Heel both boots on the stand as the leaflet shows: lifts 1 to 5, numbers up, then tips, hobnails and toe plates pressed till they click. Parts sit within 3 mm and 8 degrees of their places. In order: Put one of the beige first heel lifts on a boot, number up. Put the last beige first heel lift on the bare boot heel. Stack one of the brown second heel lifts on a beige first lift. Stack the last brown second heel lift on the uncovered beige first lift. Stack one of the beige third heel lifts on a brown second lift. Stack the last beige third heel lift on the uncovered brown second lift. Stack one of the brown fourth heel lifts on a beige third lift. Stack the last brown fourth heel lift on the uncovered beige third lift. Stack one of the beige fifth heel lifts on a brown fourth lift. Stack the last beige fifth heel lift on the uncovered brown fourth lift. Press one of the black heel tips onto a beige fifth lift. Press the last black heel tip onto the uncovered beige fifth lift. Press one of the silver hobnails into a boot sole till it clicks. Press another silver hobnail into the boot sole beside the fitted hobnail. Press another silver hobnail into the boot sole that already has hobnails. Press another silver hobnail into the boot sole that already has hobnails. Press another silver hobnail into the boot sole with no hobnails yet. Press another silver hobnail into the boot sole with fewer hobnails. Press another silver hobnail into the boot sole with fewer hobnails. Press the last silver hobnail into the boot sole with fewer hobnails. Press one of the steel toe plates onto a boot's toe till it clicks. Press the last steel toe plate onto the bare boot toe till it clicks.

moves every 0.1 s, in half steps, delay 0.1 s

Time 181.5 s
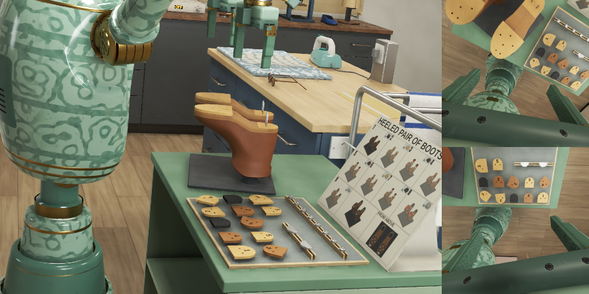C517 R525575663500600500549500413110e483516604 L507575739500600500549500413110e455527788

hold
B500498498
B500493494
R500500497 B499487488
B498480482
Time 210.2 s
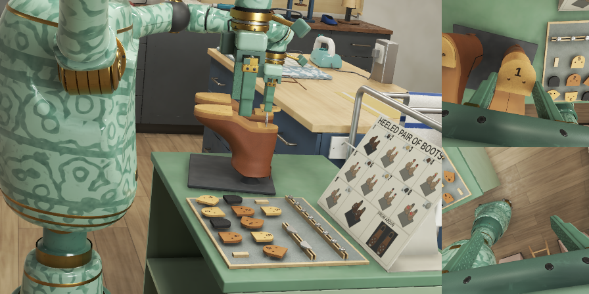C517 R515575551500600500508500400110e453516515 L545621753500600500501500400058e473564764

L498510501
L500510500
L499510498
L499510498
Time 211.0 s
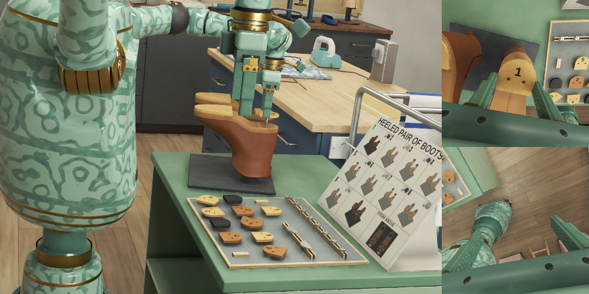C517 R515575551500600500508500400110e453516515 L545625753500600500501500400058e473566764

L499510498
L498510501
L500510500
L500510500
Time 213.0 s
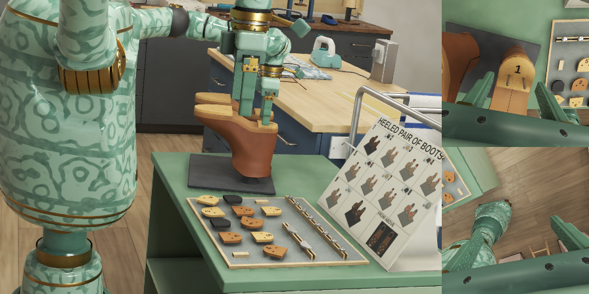C517 R515575551500600500508500400110e453516515 L545627753500600500500500400069e473567764

L497428472500522500500
L494442436498532501500
L492466408500540503500e519476488
L491490396501546502500e526488485
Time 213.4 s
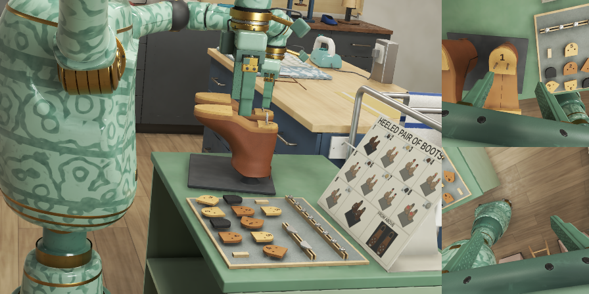C517 R515575551500600500508500400110e453516515 L544614741500600500477500403069e475562763

L490508392500550500500e528500484
L489520393498550501500
L489530393498550501500
L490538397498550501500
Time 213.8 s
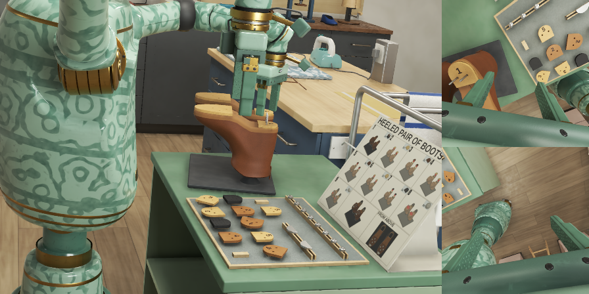C517 R515575551500600500508500400110e453516515 L542618717500600501443501418069e483563758

L489544400498552501500
L489550403497552500500
L490556407497550500500
L490562412500550500500
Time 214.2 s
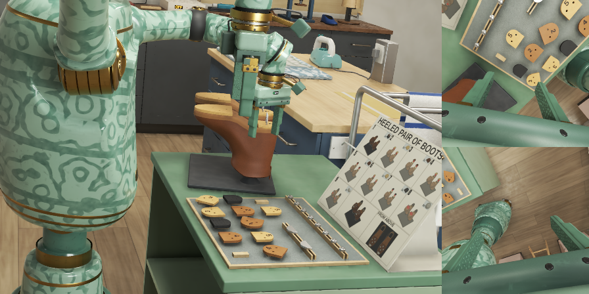C517 R515575551500600500508500400110e453516515 L540629696500600500416500446069e493569750

L491568416500550500500
L492574423497550500500
L492584430497550500500
L493592442499550498500
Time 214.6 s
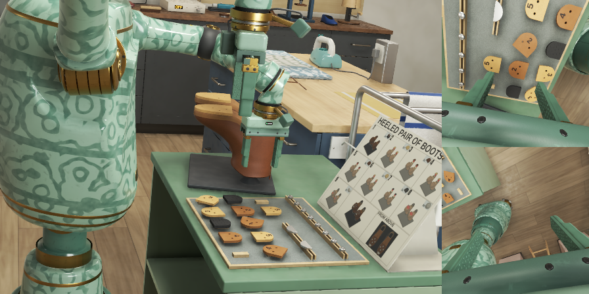C517 R515575551500600500508500400110e453516515 L538646678499600500402499482069e501581739

L496590458499548498500
L496580475499540498500
L497564487499532498500
L499544496500526500500
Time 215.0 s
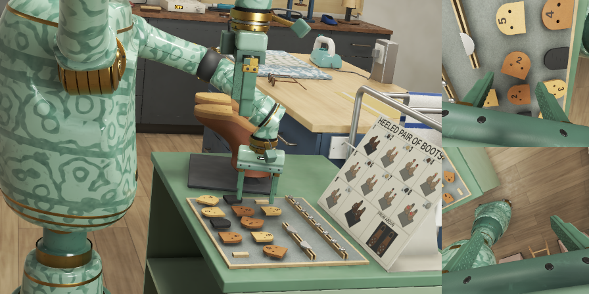C517 R515575551500600500508500400110e453516515 L538663671500600500401500514069e502593732

L500526500500516500500
L500512503
hold
hold
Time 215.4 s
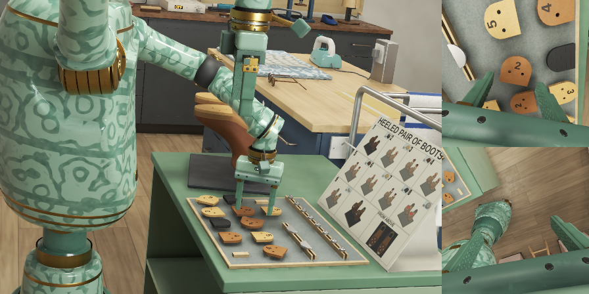C517 R515575551500600500508500400110e453516515 L538667671499600500402499521069e501595732

hold
hold
L500510500
L500522500500500497500
L500526500
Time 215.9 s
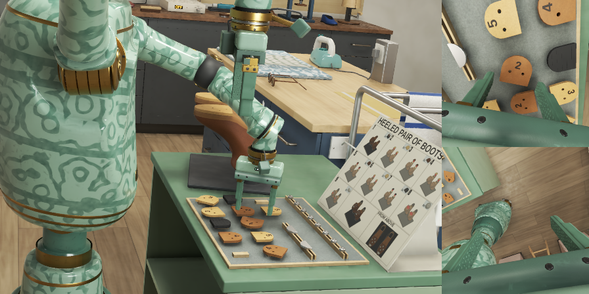C517 R515575551500600500508500400110e453516515 L538669671500600500402500520069e501596731

L498526501
L497520500
L499512498
L500506500
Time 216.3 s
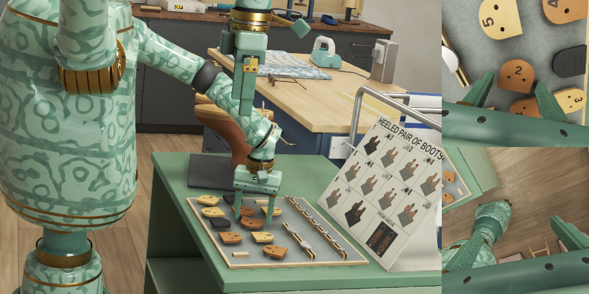C517 R515575551500600500508500400110e453516515 L538674671501600500402501521069e500599730

hold
hold
L500498500500500500460
L500498500500500500460
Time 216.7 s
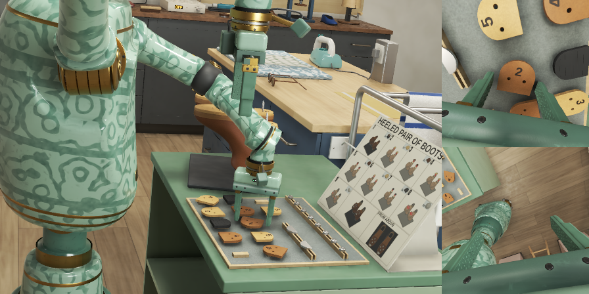C517 R515575551500600500508500400110e453516515 L538674672501600500402501521069e500599730

L499498498500500500460
L499500498500500500490
L498500501500500500490
L498500501500500500490
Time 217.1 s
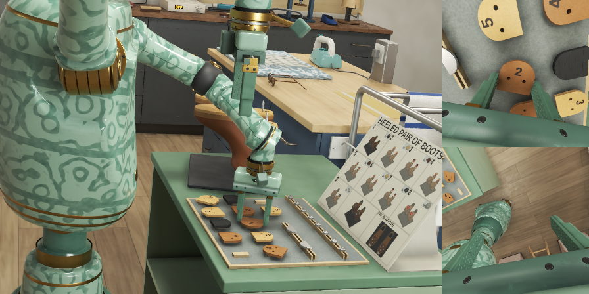C517 R515575551500600500508500400110e453516515 L538674671500600500402500520055e500599730

hold
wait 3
L500480500
L501460502
L500440507500490500500
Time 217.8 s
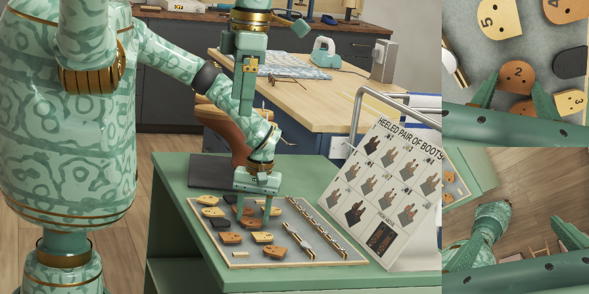C517 R515575551500600500508500400110e453516515 L538671671501600500402501521055e501597731

L501422512500478500500
L501410524501470502500
L502404536501468502500
L504406548500466503500
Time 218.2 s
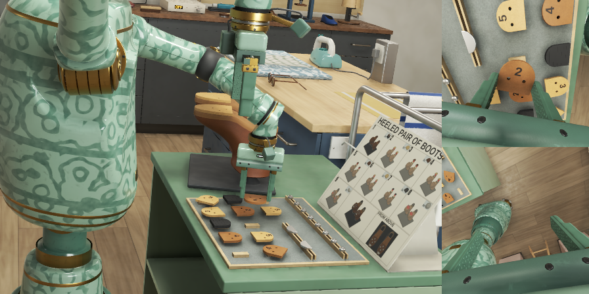C517 R515575551500600500508500400110e453516515 L538654675501600500400501504055e501585738

L502412559500464503500
L503418570500464500500
L505426579500464500500
L504436585501466502500
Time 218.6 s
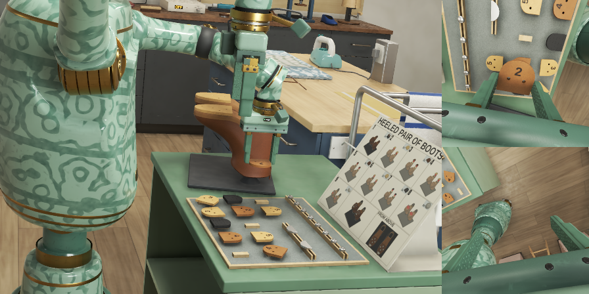C517 R515575551500600500508500400110e453516515 L539635689501600500403501477055e494573749

L505442589501466502500
L506448594501464502500
L505454599501464502500
L505462602500464500500
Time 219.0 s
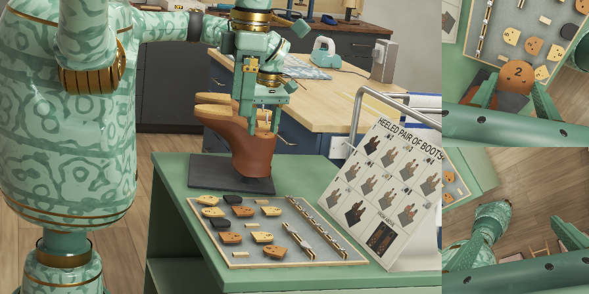C517 R515575551500600500508500400110e453516515 L540623709500600500412500453055e484567758

L506466601500464500500
L505472602501466502500
L506476604503466500500
L506480604502466499500
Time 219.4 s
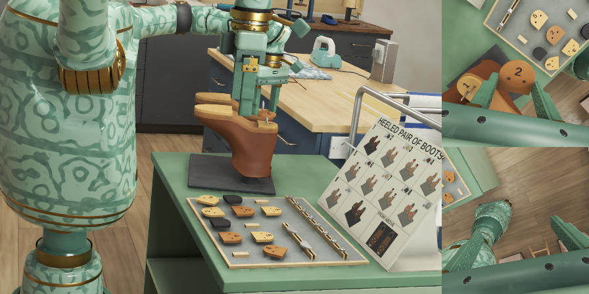C517 R515575551500600500508500400110e453516515 L541617731500600500428500431055e475564763

L505484605502466499500
L506488606502466499500
L507492608502464499500
L506498606503464500500
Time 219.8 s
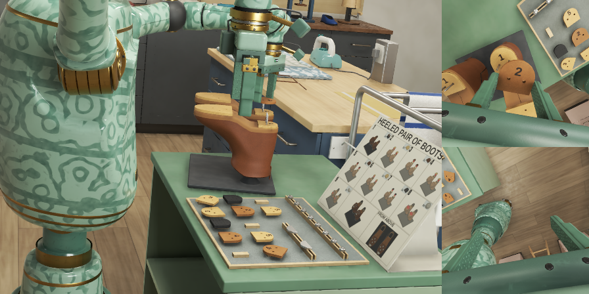C517 R515575551500600500508500400110e453516515 L542613755500600499448500415055e471564765

L506502604503466500500
L506508606502466499500
L505516602502466499500
L506522586503466500500
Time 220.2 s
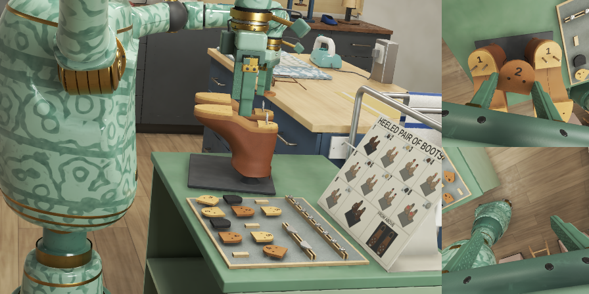C517 R515575551500600500508500400110e453516515 L543614778500600499472499404055e473565764

L505526566504466499500
L505526539503470498500
L501524522502474499500
L500514507
